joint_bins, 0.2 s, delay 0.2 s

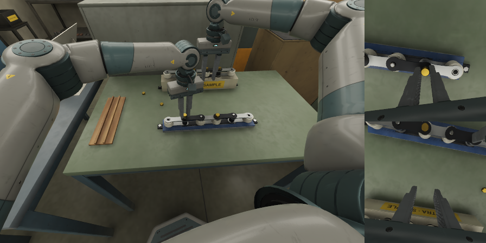R joints 111 50 -107 91 -77 89 -126, 644 -361 167, 0 0 -100, 26 97 0, 38. L joints 98 -9 -98 80 -80 83 -92, 533 -198 82, 0 0 -100, 0 100 0, 19. Torso joints 672. Camera 129 -31 534, 61 -23 -75, -36 -93 0

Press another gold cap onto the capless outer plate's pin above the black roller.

128 128 128 128 128 128 128 76 127 128 127 128 127 127 128 17 128
